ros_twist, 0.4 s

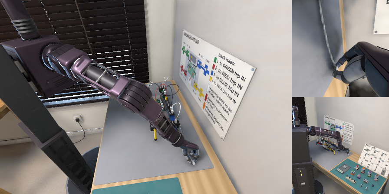R 205 -661 19, -41 -49 -77, 78 -63 -1, 2, tips 13 28 104, 15 48 106, 6 37 54, -8 33 49, -18 33 44. Base. Camera -155 -695 646, 64 49 -60, 56 -83 -8

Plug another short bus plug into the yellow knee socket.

twist: {linear: {x: -0.073, y: 0.037, z: 0.048}, angular: {x: 0.06, y: 0.06, z: -0.58}}
gripper: {position: 0.001}
thumb: {thumb_x: 0.003, thumb_y: 0.000, thumb_z: 0.003}
index: {index_x: 0.000, index_y: 0.000, index_z: 0.000}
middle: {middle_x: 0.000, middle_y: 0.003, middle_z: -0.002}
ring: {ring_x: 0.000, ring_y: 0.000, ring_z: 0.000}
little: {little_x: 0.000, little_y: 0.001, little_z: -0.002}
cmd_vel: {linear: {x: 0.000, y: 0.000}, angular: {z: 0.000}}
